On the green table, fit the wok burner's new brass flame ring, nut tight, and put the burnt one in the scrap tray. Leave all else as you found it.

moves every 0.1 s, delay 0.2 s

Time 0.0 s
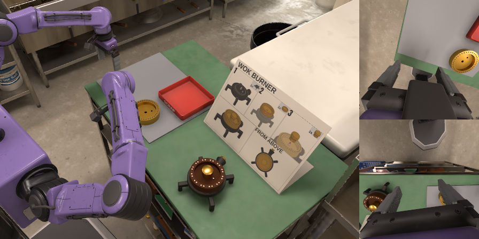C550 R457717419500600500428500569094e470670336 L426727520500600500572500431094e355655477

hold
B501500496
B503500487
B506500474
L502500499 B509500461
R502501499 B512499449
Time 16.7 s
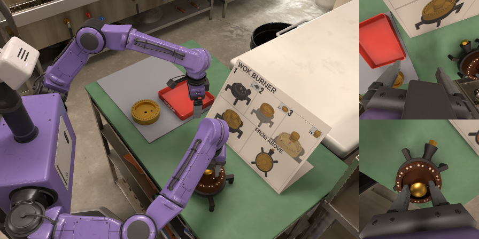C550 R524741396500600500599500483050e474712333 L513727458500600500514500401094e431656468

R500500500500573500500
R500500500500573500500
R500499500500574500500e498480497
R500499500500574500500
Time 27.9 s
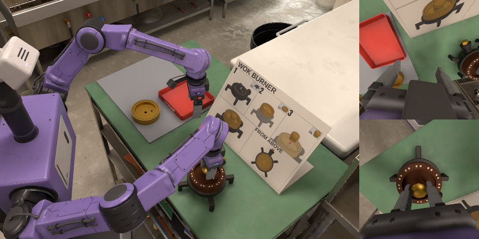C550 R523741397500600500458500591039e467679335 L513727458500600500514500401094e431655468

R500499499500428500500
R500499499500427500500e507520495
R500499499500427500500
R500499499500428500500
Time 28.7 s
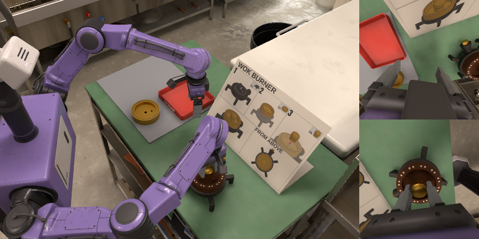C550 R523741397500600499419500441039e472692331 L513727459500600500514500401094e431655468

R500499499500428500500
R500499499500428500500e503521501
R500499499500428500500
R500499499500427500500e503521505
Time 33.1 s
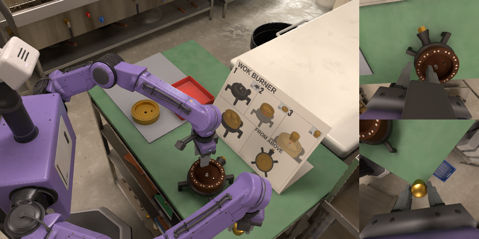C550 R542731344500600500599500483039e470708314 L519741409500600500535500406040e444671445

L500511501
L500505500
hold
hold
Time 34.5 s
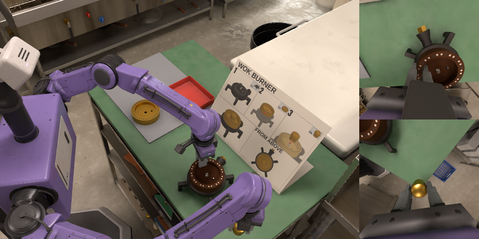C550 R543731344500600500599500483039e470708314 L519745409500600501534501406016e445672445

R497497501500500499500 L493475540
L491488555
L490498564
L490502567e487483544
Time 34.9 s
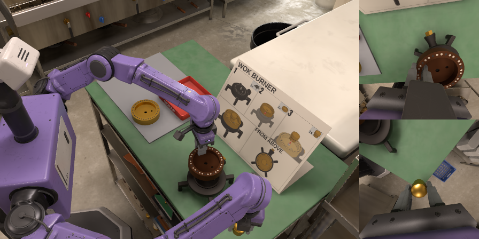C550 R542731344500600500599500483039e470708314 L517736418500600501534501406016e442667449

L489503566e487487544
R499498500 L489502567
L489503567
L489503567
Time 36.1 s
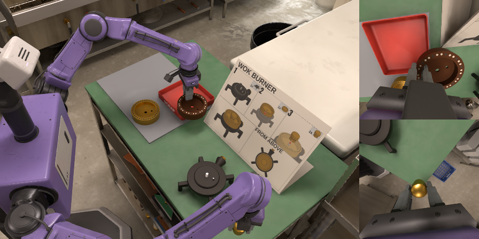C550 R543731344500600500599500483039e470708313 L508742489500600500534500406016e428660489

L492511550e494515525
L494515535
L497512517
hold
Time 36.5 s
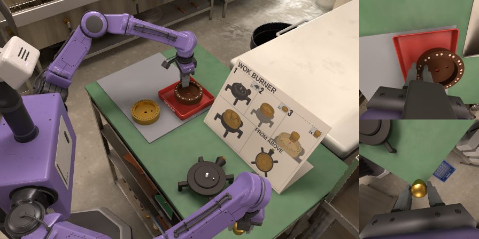C550 R542731344501600500599499483039e470708313 L504745509500600500534501406016e425664498

L499498499
hold
hold
hold
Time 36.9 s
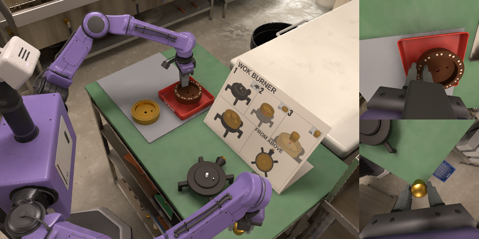C550 R543731344500600500599500483039e470708313 L504748512500600501534501406016e425666501

L500497499498500499500
L500503499
L500515499
L499523499
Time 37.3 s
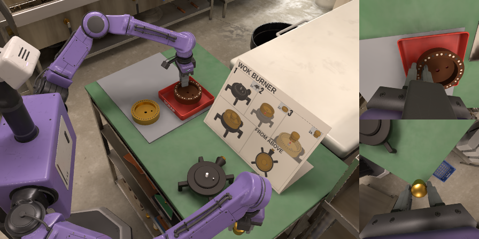C550 R543731344500600500599500483039e470708313 L504748512500600500534500406016e425666501

L499525499
L499517499
L499508499
hold
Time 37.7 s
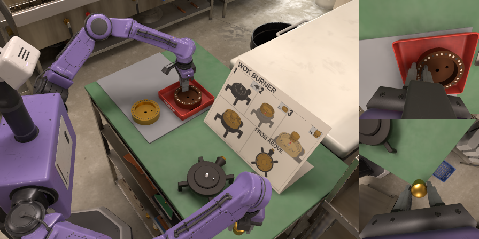C550 R543731344500600500599500483039e470708313 L504757512500600500534500406016e427669501

hold
hold
L499501500500500500516
hold
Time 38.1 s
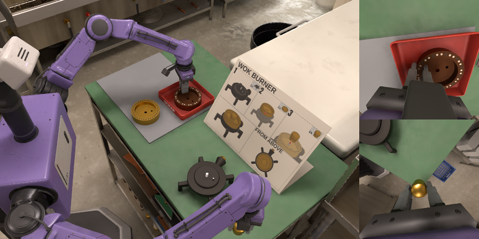C550 R542731344501600500599499483039e470708313 L504758512501600500534499406016e427670502

hold
hold
L500498500
L499487499
L497476497500501500500
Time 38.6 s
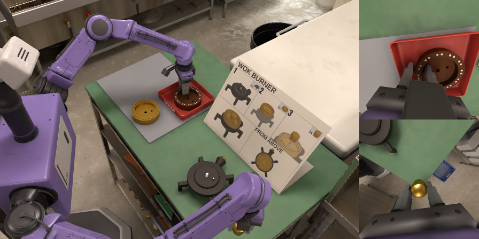C550 R542731344501600500599499483039e470708313 L504758512501600500534500406032e427670502

L485473485500505500500
L471479471500510500500e471476501
L459488459500514500500e464475502
L453495454500517501500e463477502
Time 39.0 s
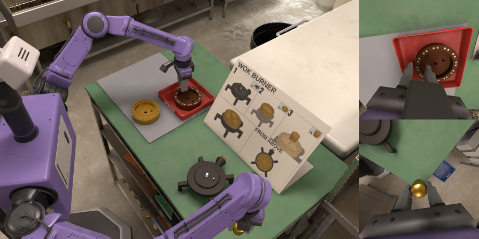C550 R542731344500600500599500483039e470708313 L502751509501600500531499405032e425667501

L451499451500518501500e465480500
L452501451500518501500e467482499
L452501450500517501500e469484498
L451500451499517501500
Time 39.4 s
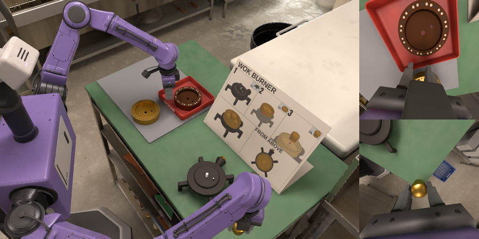C550 R542731344500600500599500483039e470708314 L486749494501600500512500401032e412658502

L451500451499517501500
L454502454499517501500
L464509463500513501500
L476514475500509500500
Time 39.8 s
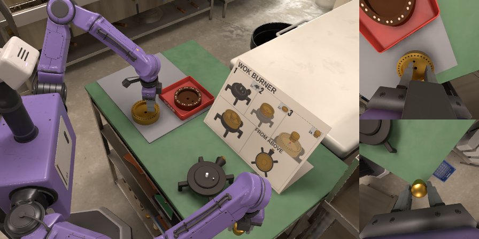C550 R542731344500600500599500483039e470708314 L469749477501600500491500400032e401653501

L488513488
L495507496499502501500
L498502499
hold
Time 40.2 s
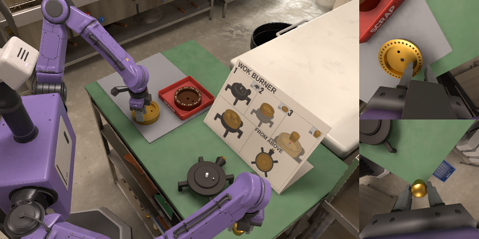C550 R542731344501600500599499483039e470708313 L461753468501600501481501402032e398650498

hold
hold
hold
L501509500e506504503
L501517500
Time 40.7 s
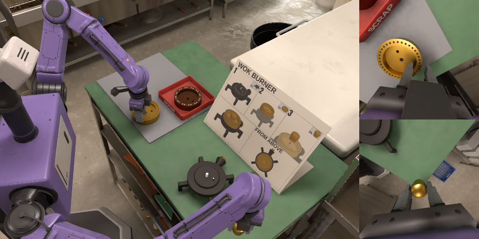C550 R542731344501600500599499483039e470708313 L461753468500600500481500402032e399651499

L501518500
L501512500500500499500
hold
hold
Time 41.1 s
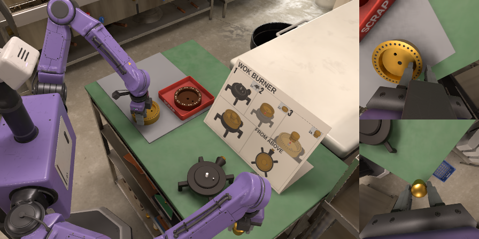C550 R542731344501600500599499483039e470708313 L461758468500600500481500402032e402652499

hold
hold
hold
L500500500500500500468
hold
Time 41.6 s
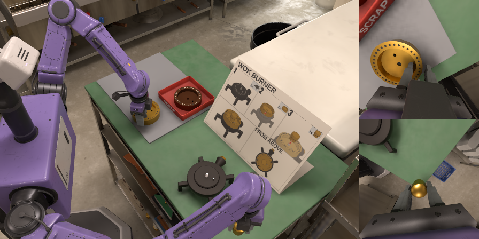C550 R542731344501600500599499483039e470708313 L461759468501600500481500402032e402652499

hold
hold
L499493500
L499481500
L503467495500501500500
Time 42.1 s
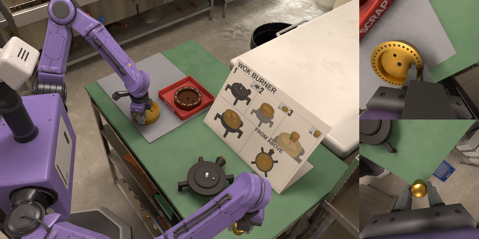C550 R542731344501600500599499483039e470708313 L461759468501600500481500402016e403652499

L508455487501504499500
L517455474502509499500e503492488
L527466460502514499500e523495482
L534480450501518500500
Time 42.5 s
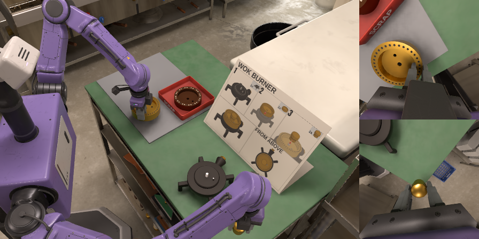C550 R542731344501600500599499483039e470708314 L463749466500600498479499402016e398651499

L537489444501519500500
L537490443500519499500
L536490442500519498500
L536489443500519498500
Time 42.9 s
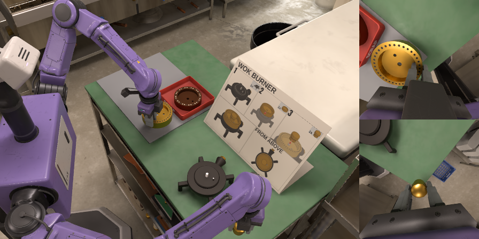C550 R543731344501600500599499483039e470708313 L474742449499600500459499409016e409650492

L536489443501519499500e541512463
L537489443501519499500
L537490443501519498500
L536490443500519498500
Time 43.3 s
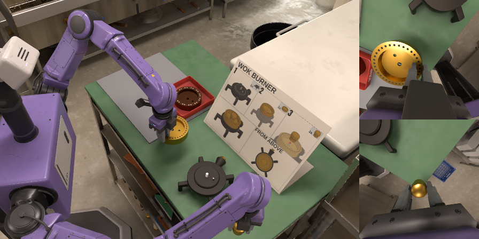C550 R542731344501600500599499483039e470708313 L487739429499600499438499421016e424653479

L536490443500519498500
L536489443500519498500
L537489443500518498500
L532494450500516498500
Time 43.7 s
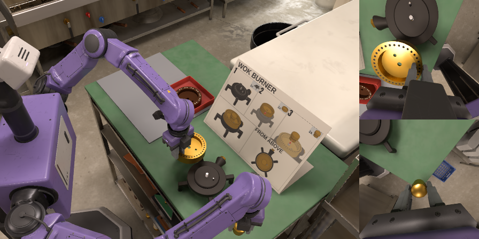C550 R542731344501600500599499483039e470708313 L500737409499600499422498438016e437660465

L524503461500512498500
L514507476500508498500
L507504489
L502499497
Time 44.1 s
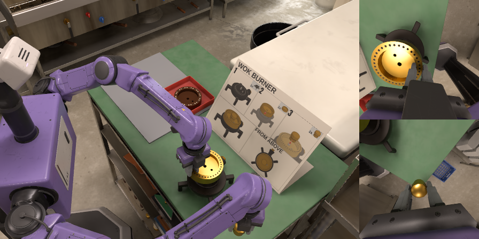C550 R543731343500600500599500483039e470708313 L510737393498600499411498454016e445672447

hold
L500496500501500498500
hold
L500497500501500498500
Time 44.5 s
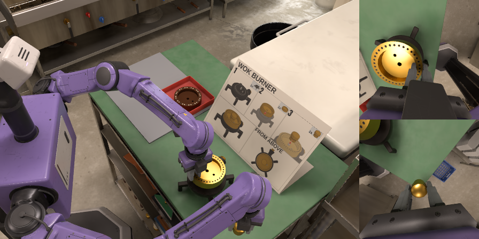C550 R542731344500600500599500483039e470708313 L511738391499600499411498455016e447676444

hold
L499497501501500498500
hold
hold
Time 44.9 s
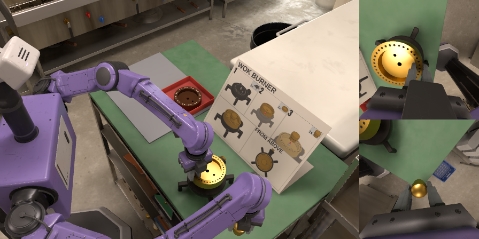C550 R543731344500600500599500483039e470708313 L512738391499600499411499455016e447676444

L500499500501501497500
L500502500501501496500
L499505500e501500505
L499507500e502503505
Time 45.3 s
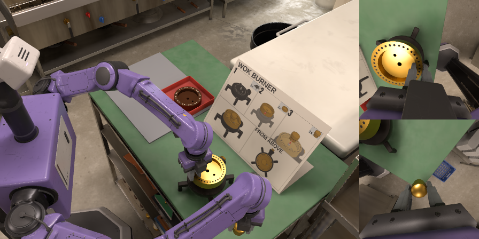C550 R543731344500600500599500483039e470708313 L512739391501600500410501456016e446675444

L499509500e503504502
L500511501e503503500
L499512501e502502500
L499512500e503503499
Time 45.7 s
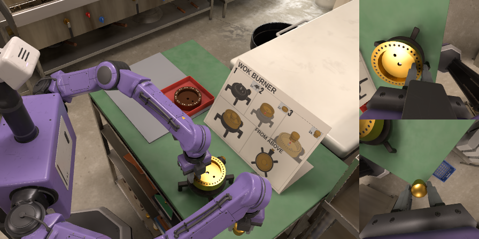C550 R543731344500600500599500483039e470708313 L512742391502600500410502456016e447676445

L500507500e501502499
Le500500499
hold
hold
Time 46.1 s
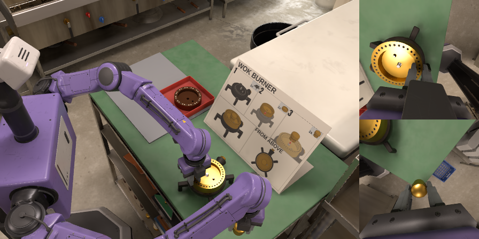C550 R542731344500600500599500483039e470708313 L512746391502600500410502456016e448678445

hold
L499503500500500500518
hold
hold
hold
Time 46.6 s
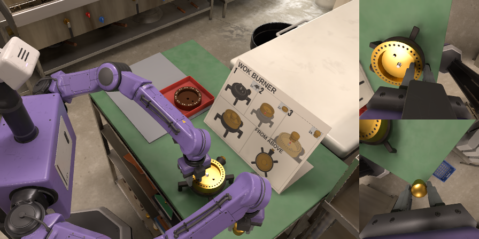C550 R542731344501600500599499483039e470708313 L512746391502600500410501456034e448678445

L500494500
L500484500
R497499507 L493475505
R492500519500499500500 L481472514
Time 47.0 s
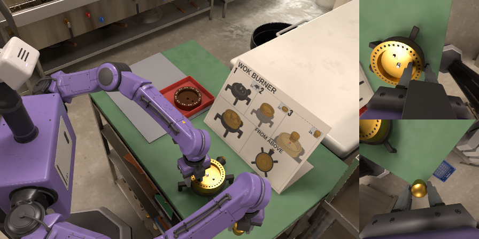C550 R542731344501600500599499483039e470708313 L512746391502600500410502456034e448678445

R486500536 L467477524
R481501551500497500500 L457484531500500501500
R478501562500497500500 L451489536
R477502565500497500500e506501522 L449492537
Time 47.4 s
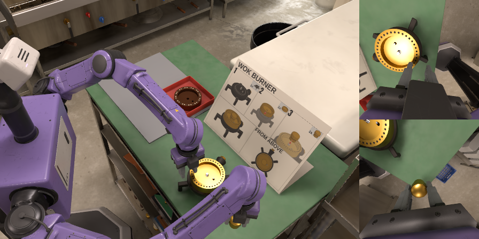C550 R540731349501600500599499484039e471708314 L507738394503600500410502456034e444670451

R476502566501497500500 L449493536500500502500
R476502565501497500500 L449494536
R476502564500497500500 L450494536
R477503563500497500500e505499536 L450493536500500502500
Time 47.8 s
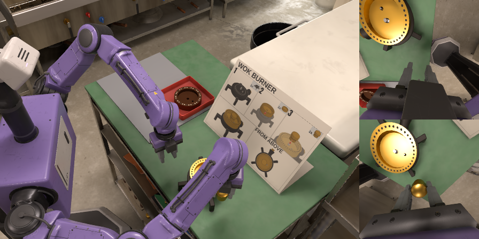C550 R533732371501600500599499487039e473708321 L490735407502600500410502456034e433657466

R481508551 L454494533
R488515533 L462495527
R494517514501499500500 L474498518e481498522
R499511503 L486499508
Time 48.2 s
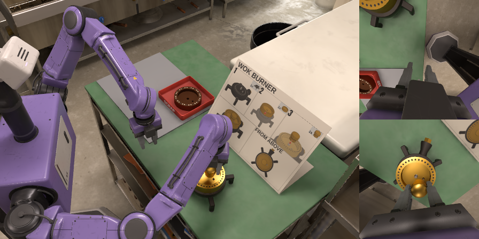C550 R524734395501600500600499491039e474707332 L471732421501600499410501456034e421651481

R500504499
hold
hold
hold
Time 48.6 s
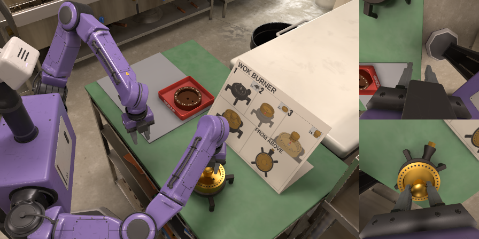C550 R524738396501600500600499492039e474710334 L466732424501600500410500456034e416650486

R500502500
R500506501499500501500
R500508501
R499508501499501500500
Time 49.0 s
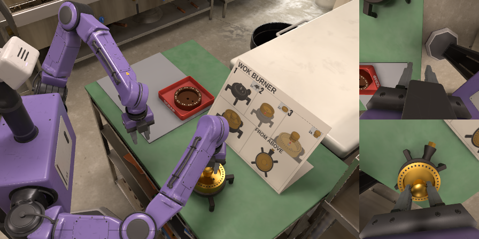C550 R524739397501600500600499492039e474710334 L466732424500600500410500456034e416650486

R499505500500506500500
R500503500500514500500
R500501500500534500500e500493497
R500501500500554500500
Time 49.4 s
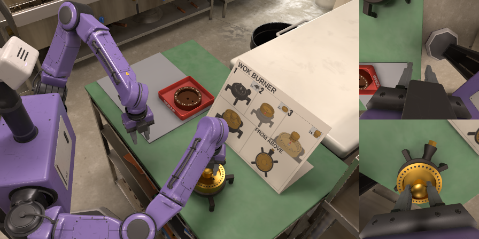C550 R523741397500600500599500488039e474711334 L466732424500600500410500456034e416650486

R500501500500568500500e499485494
R500501500500572500500
R500501500500573500500
R500501500500574500500e499480498
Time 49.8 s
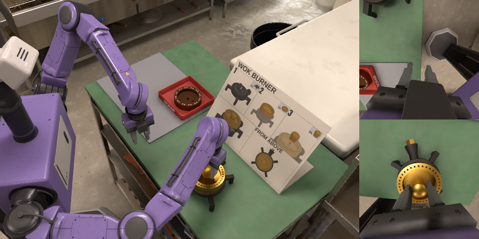C550 R523741397500600500579500439039e474707332 L466732424500600500410500456034e416650486

R500501500499574500500
R500501500499574500500e497483499
R500501500499573500500
R500501500499573500500
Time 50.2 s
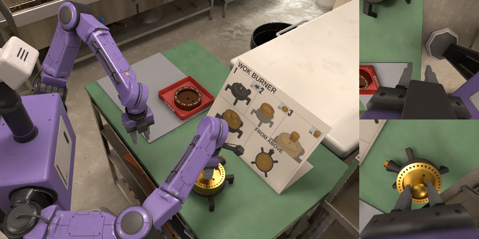C550 R523741397500600499491499400039e474700331 L466732424500600500410500456034e416650486

R500501500499574500500e496481502
R500501500499574500500
R500501500500574501500
R500501500500573501500e495482504
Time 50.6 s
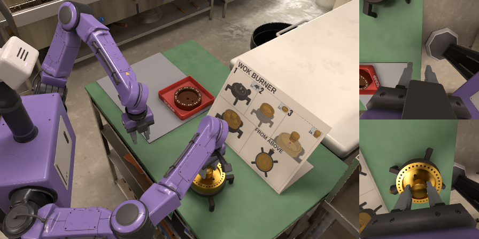C550 R523741397500600499416500445039e472693331 L466732424500600500410500456034e416650486

R500501501500573501500
R500501501499573501500e493483506
R500501501499574501500
R500501501500574501500e493483507
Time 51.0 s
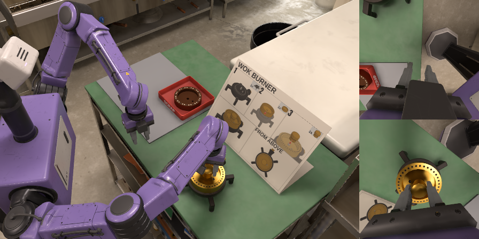C550 R523741397500600500405500531039e470686332 L466732424500600500410500456034e416650486

R500501501500574500500
R500501501500573500500e493483508
R500501501500573500500
R500502501500573500500e492484511
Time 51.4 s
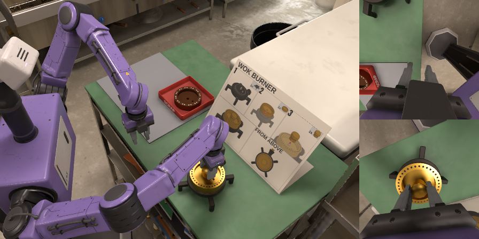C550 R523741397499600500466500594039e468680335 L466732424500600500410500456034e416650486

R500502501499573500500
R500502501499574500500e490485514
R500502501499574500500
R500502501499573500500 L501500501
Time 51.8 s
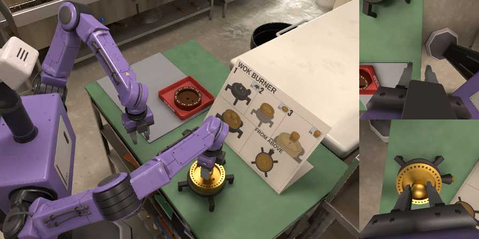C550 R523741397500600500552500585039e465673339 L466732424500600500410500456034e416650486

R500502501499573500500e489487518
R500502501499569500500e487487523
R500502501499549500500
hold
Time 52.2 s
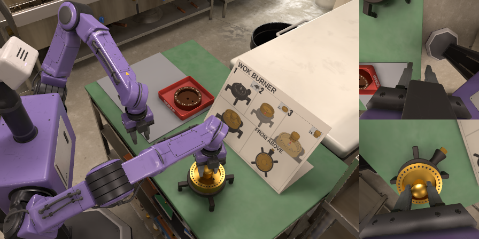C550 R523741397500600500599500512039e460668345 L466732424500600500410500456034e416650486

R500502501500507500500
hold
hold
R500502501500494500511e498499505
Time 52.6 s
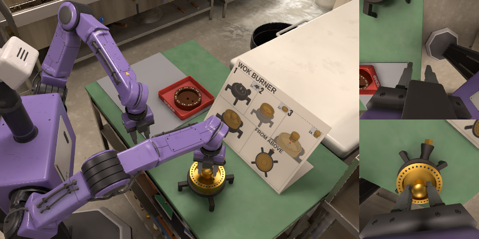C550 R523741397500600500598500480039e458665349 L466732424500600500410500456034e416650486

R500502501500485500500
R500502501500464500500
R500500500500445501500
R499499499500432501500
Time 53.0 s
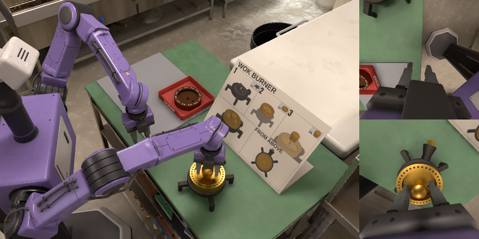C550 R524742397500600500599500490050e457665350 L466732424500600500410500456034e416650486

R500499499501427500500
R500499500501426500500
R500500500501426500500e512514482
R500500500500427500500
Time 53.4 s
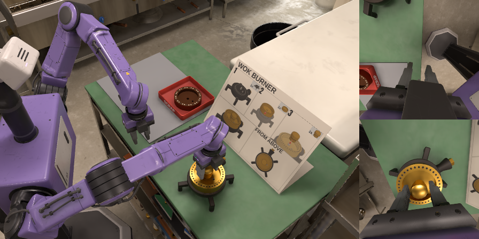C550 R523742397500600500576500565050e460668345 L466732424500600500410500456034e416650486

R500500500500427500500e512518484
R500499500500427500500
R500499500500426500500
R500499500500427500500e510518489
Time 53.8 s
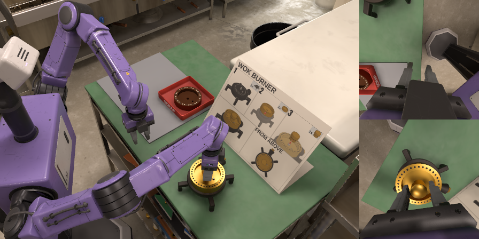C550 R523742397500600500508500600050e464672339 L466732424500600500410500456034e416650486

R500500500500427500500
R500500500500427500500
R500500499500426500500e508520492
R500500500500426500500
